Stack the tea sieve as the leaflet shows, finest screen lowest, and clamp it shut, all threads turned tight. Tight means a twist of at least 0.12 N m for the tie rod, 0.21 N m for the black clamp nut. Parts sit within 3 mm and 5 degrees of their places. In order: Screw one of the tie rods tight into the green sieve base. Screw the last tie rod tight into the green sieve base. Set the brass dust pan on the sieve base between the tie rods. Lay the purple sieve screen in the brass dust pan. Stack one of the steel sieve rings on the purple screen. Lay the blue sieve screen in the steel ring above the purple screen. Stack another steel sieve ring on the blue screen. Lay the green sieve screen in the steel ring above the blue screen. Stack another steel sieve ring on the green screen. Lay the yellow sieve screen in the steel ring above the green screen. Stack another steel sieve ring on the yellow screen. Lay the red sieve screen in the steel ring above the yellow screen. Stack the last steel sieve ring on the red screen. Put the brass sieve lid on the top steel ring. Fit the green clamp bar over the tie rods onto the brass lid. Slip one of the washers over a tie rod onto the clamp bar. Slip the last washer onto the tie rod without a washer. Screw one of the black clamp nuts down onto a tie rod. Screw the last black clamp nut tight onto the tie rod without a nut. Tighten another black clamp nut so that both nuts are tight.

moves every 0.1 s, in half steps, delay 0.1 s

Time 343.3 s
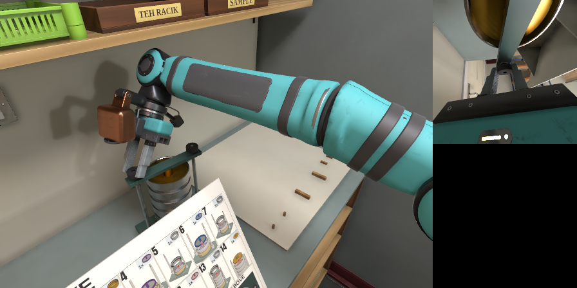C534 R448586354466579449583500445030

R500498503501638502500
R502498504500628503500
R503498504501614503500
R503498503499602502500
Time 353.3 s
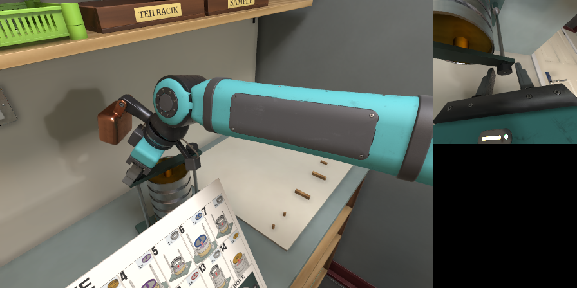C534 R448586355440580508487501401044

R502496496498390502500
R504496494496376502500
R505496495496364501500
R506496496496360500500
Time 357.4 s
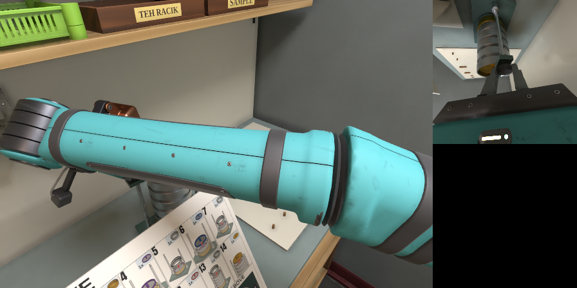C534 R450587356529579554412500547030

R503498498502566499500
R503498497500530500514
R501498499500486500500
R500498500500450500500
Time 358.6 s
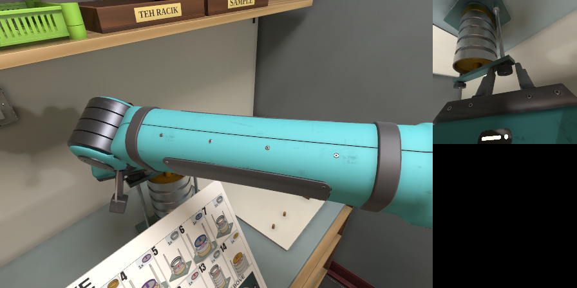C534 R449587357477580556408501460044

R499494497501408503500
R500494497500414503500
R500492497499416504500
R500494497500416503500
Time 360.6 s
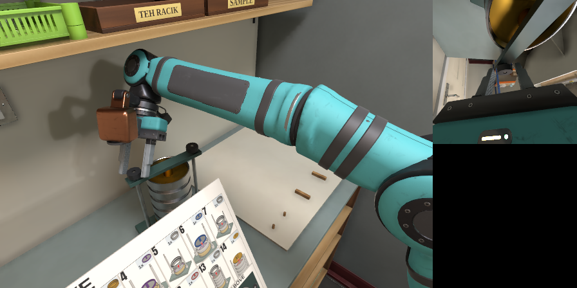C534 R449587354486579440597499476044

R504496499499500502477
R504496499
hold
hold
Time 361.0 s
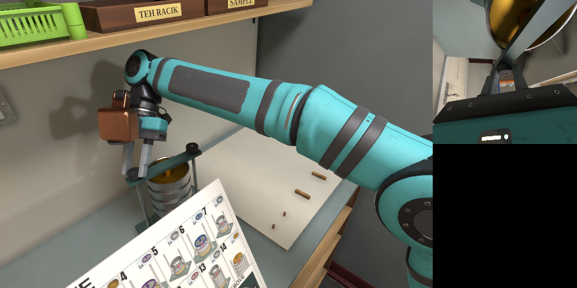C534 R449587354485578440597500476030

R502496500500504500500
R501496498500526500500
R500496500500556500500
R498496501500592500500
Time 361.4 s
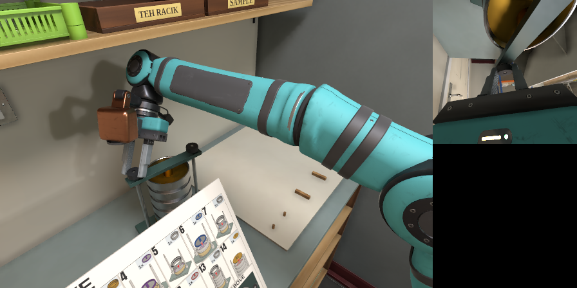C534 R449587354481579441595500469030

R498496501500618500500
R498496501500632500500
R500496503500636500500
R500496503499626502500
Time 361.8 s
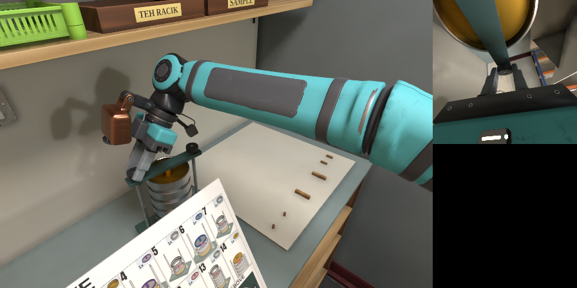C534 R448587355449579466555500416030

R501496503499614502500
R501496502499602502500
R502496502500594502500
R502496502500588502500
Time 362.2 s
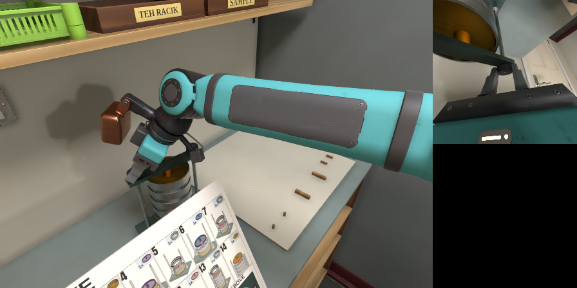C534 R448587355439579505491499400030

R502496502500584502500
R502496501500582500500
R503496501500582500500
R504496502500582500500
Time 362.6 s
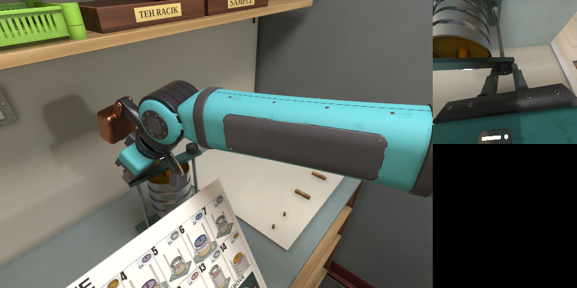C534 R448587356449579534444500417030

R504496502500586500500
R504498501500594500500
R504498501500602500500
R506498501501614498500
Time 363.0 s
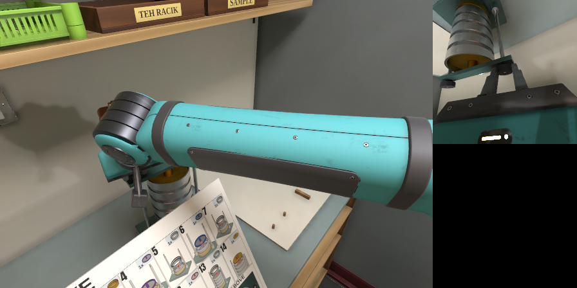C534 R449587356473579554410500456030

R506498500501626498500
R508498500500636498500
R508498498500638500500
R506498499502624500500
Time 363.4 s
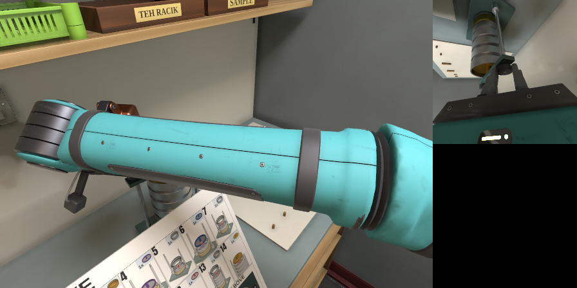C534 R449587356517579558404500527030

R506498498502604499500
R503498498502568499500
R504498499500534500514
R503498500500492500500
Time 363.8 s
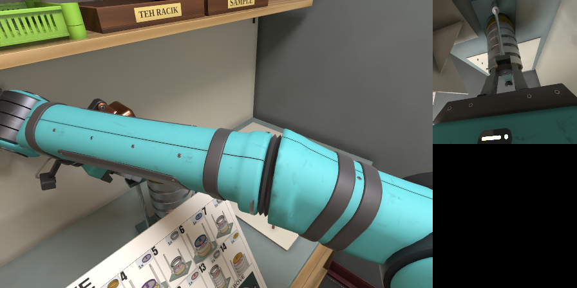C534 R450587356546579541433500575030

R502496501500454500500
R500496500500416500500
R500494500501388501500
R498496501500370503500
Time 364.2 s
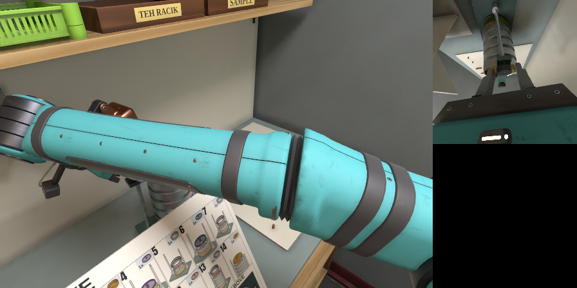C534 R450587356533579552415501553044

R498494501499362503500
R498496499501368502500
R498496498502378504500
R497496496501390504500
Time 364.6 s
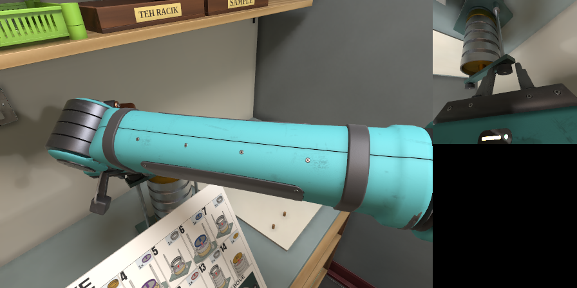C534 R449587357488580559402501478044

R499494497501400504500
R499494497500408504500
R501496498500414503500
R500494497500418503500
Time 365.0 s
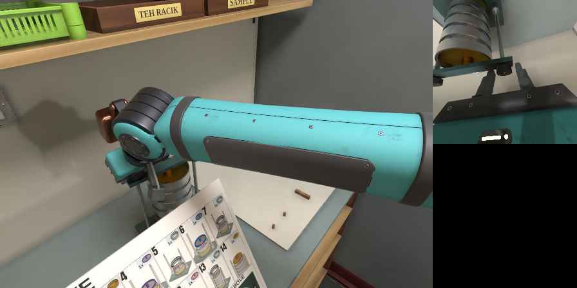C534 R448587356456579542431500428044

R500496497500418503500
R501496497499418503500
R501496497499414503500
R501496497498410501500
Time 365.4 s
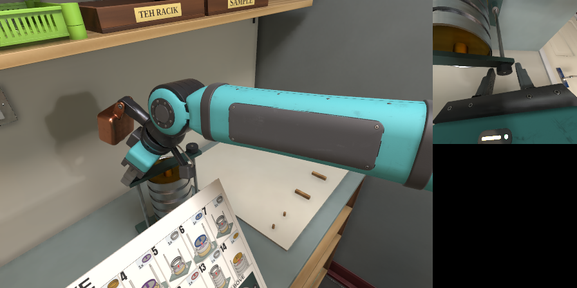C534 R448587356441579517472500404044

R501496496498404500500
R502494496498392502500
R504496494498378502500
R505496495498366502500
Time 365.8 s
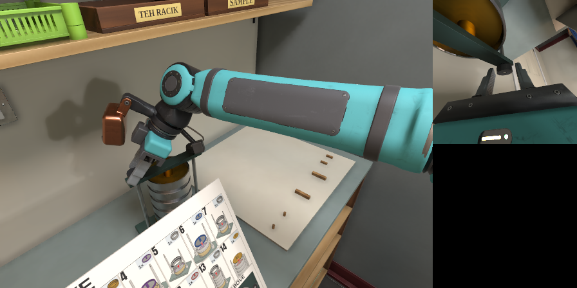C534 R448587355442579483529500404044

R506496496497362501500
R507496497497372501500
R507496496497390500500
R508496497497422499500
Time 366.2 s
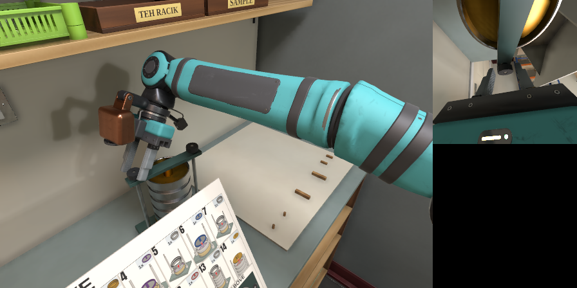C534 R448587354470579447587501451044

R505496497497456499500
hold
hold
hold
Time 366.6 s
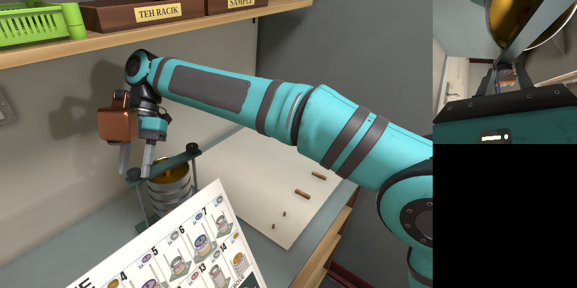C534 R449586354485579440597500476044

hold
R504498499500500498477
R504498499
hold
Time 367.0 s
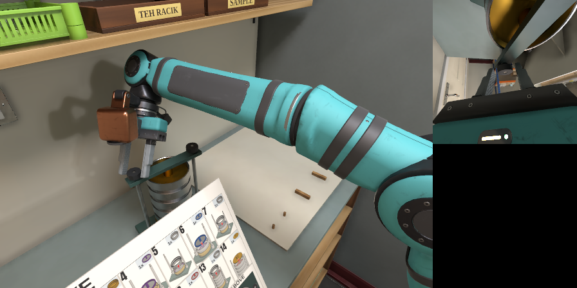C534 R449587354485579440597500476034

hold
R502498500500504500500
R502498500500526500500
R500498500500556500500
R500498500502592499500
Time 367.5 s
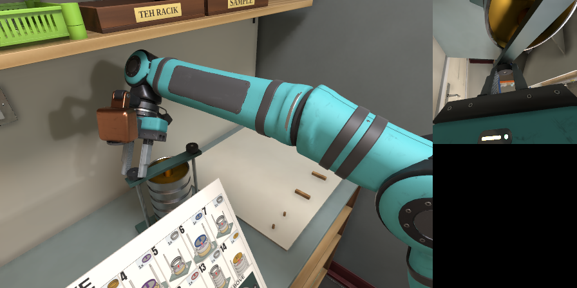C534 R449587354484579440596499473030

R499498503502618499500
R499498503502632499500
R500498503500636500500
R500498503500626500500
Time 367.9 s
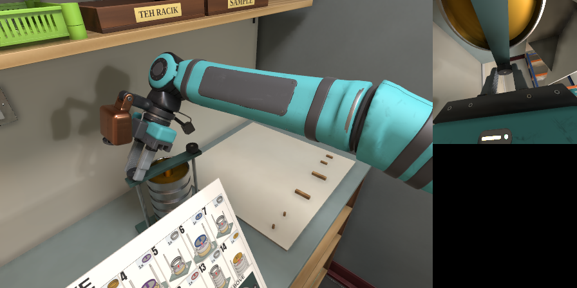C534 R448587355453579461563499422030

R501498503499614502500
R501498502499602502500
R502498502500594502500
R502498502500588502500
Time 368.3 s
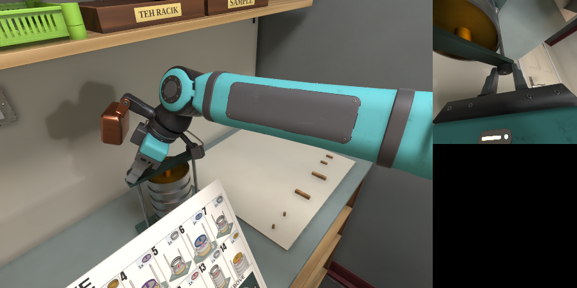C534 R448587355439580501498500400030

R502498502500584502500
R502498501500582500500
R503498501500582500500
R505498501500584500500
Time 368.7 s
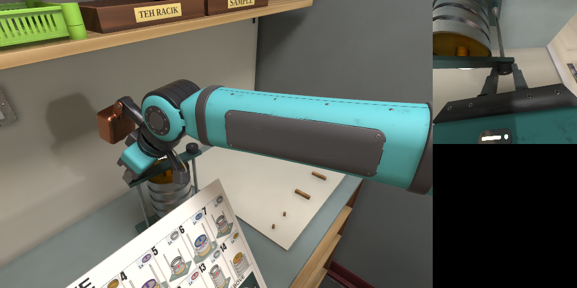C534 R448587356447579531449500414030

R506498501500588500500
R506498503501596499500
R506498502501604498500
R506498501501616498500
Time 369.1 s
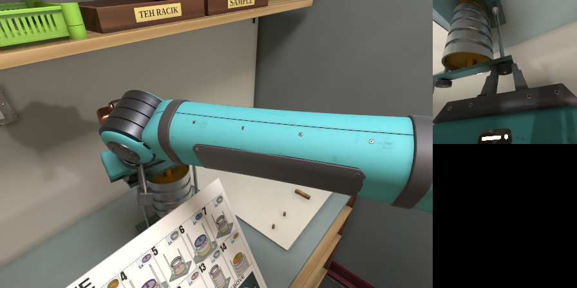C534 R449587356469579553414500450030

R506498500501628498500
R508498500502636500500
R508498498502638500500
R507498497502624500500
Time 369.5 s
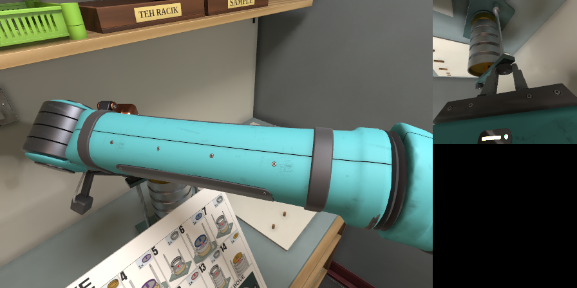C534 R449587357512579559402501519030

R506498498502602499500
R503498498502566499500
R501498499501530499514
R501498499500488500500
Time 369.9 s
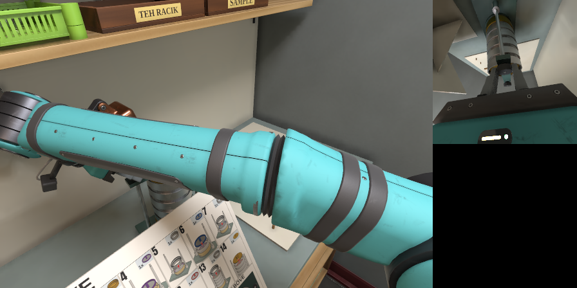C534 R450587356545579541432501573030

R500498500500450500500
R499498501499412501500
R499498501499384501500
R500494500500368503500
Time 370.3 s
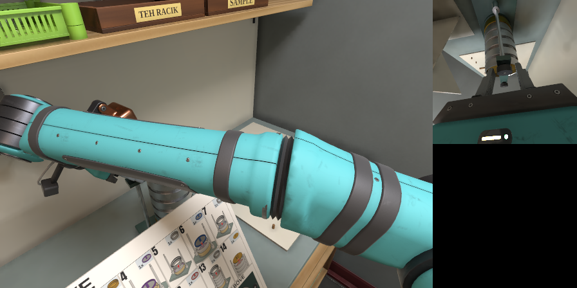C534 R449587356537579549419501558044

R499494498502362504500
R497496497501370504500
R498496498500380504500
R496496497499390504500
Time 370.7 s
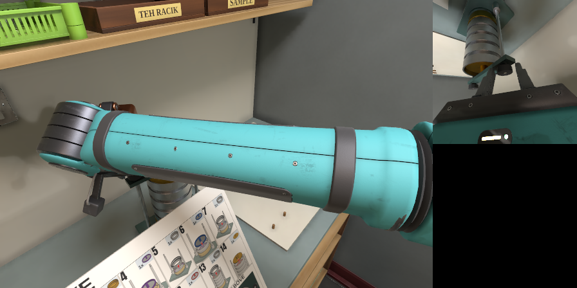C534 R449587357492579560401501485044

R499494497501400504500
R500494496501408503500
R501494496500412503500
R500494497500414503500
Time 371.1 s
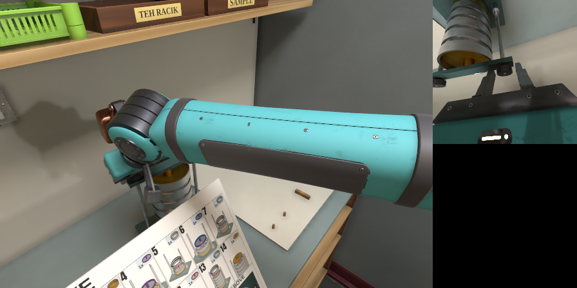C534 R448587356459580544427501431044

R500494497500416503500
R501494497499418503500
R501494497499414503500
R501496497499408503500
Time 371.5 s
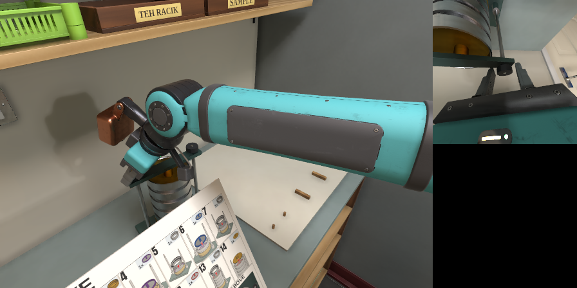C534 R448587356443579520468501405044

R501496496498402502500
R502496494498390502500
R504496494498376500500
R505496495498364500500
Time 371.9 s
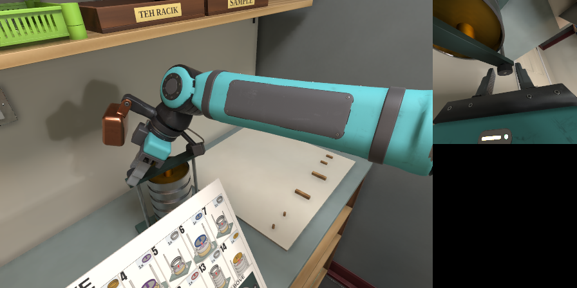C534 R448587355441579486523500403044

R506496496496360500500
R506496495494374501500
R507496496496394501500
R507494496497430499500
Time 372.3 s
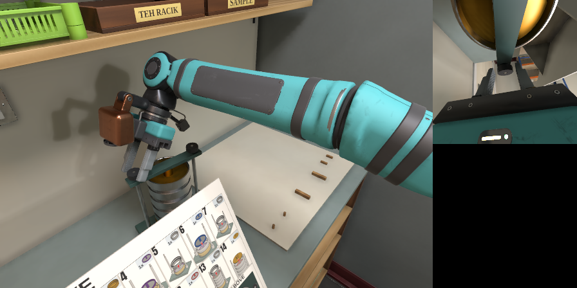C534 R448587355468579448585500447044

hold
hold
hold
hold
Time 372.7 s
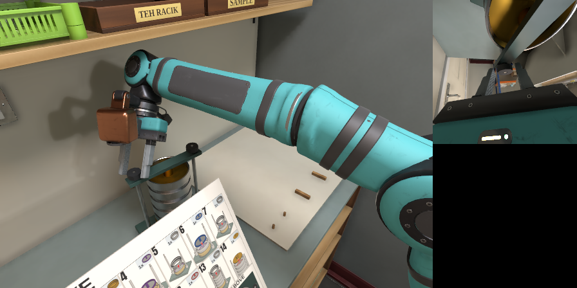C534 R449587354485579440597500475044

R502500501500498500500
R502498501500498502477
hold
hold
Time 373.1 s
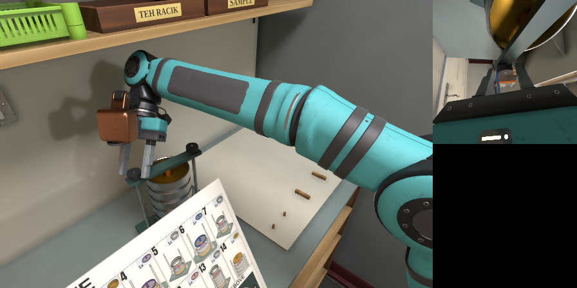C534 R449587354486579440597500476041

R502496500500500500500
R502496500500502500500
R502496500500518500500
R502496500500538500500
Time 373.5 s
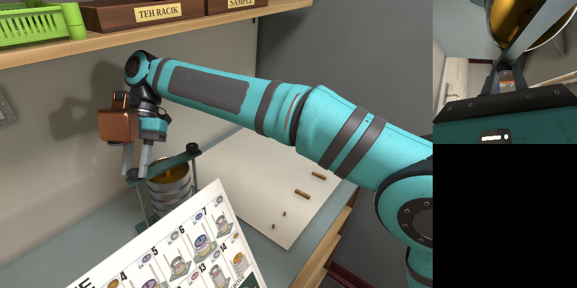C534 R449587354485579440597500476031

R500496500500564500500
R501496502500582500500
R499496503500594500500
R499496503500598500500
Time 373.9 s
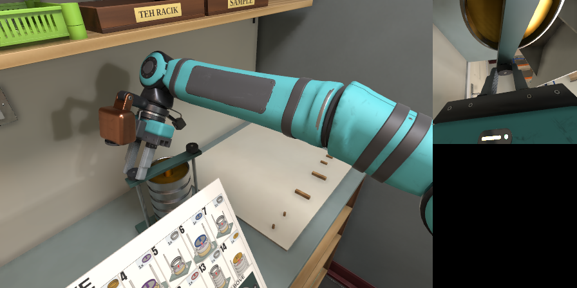C534 R448587354465579450582500442031

R500496503500598500500
R500498503500596500500
R501498503500596500500
R501498503500596500500
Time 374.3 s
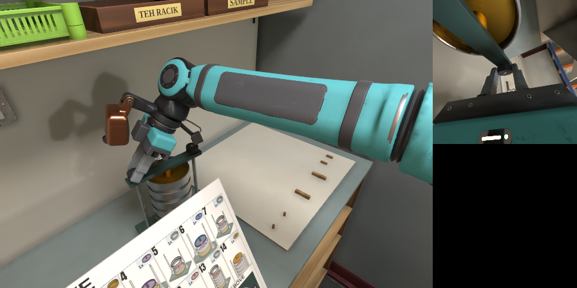C534 R448587355444579477538500407031

R501498503499596502500
R502498502500594502500
R502498504500590502500
R502498504500586502500
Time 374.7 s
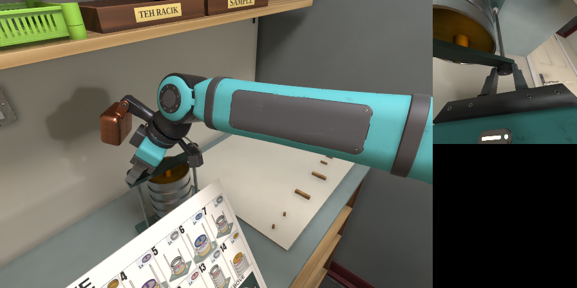C534 R448587356440579511482500402031

R503498503500582500500
R503498503500582500500
R504498503500584500500
R504498502500590500500
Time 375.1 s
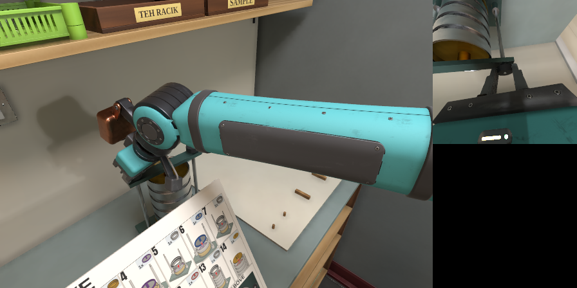C534 R448587356452579538438500422031

R505498503500594500500
R506498502502596501500
R506498502502598501500
R505498502502598501500
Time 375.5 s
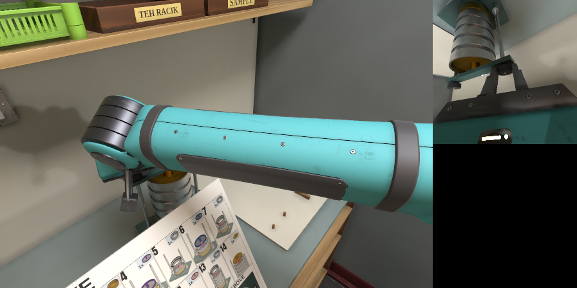C534 R449587356479579557406500465031

R506498502500598500500
R506498501500598500500
R506498500500598500500
R506498499500598500500
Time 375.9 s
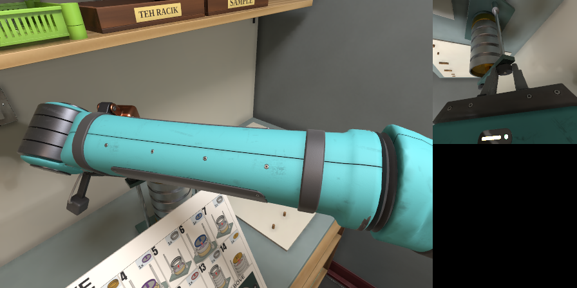C534 R449587357513579560402500522031

R506498498500594500500
R506498499500582500500
R504498500500564500500
R504498499500538500500
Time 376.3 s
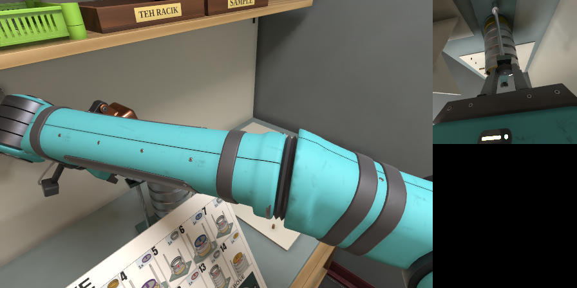C534 R450587356541579545426500568031

hold
hold
hold
R500498500498476499513
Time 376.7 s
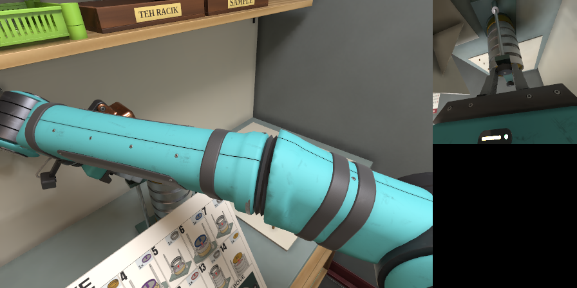C534 R450587356546579541434500575031

R500498500498446499500
R501496501500406500500
R503494500500380503500
R501494502499364503500
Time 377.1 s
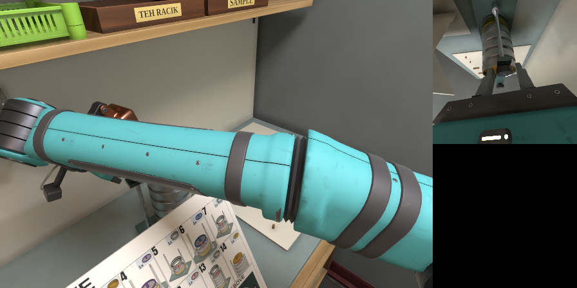C534 R449588357531579553413501549044

R497494499499360503500
R498496498500370502500
R498496498502382504500
R499496496501394504500
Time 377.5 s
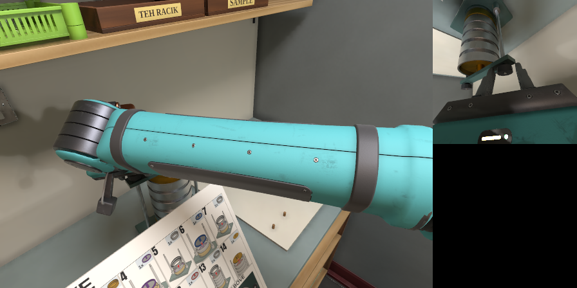C534 R449587357484580558404501473044

R499494497500404504500
R501492498501412503500
R501494498500416503500
R501494496500418503500
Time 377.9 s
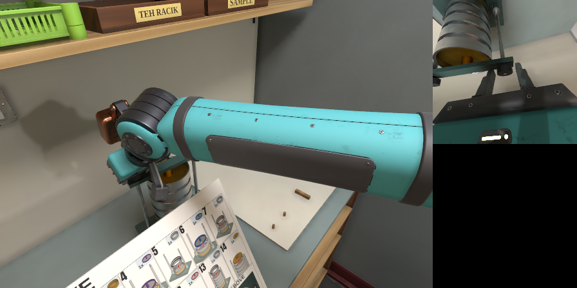C534 R448587356455579541433501425044

R502496496500418503500
R501494497499436503500
R502494499499462503500
hold
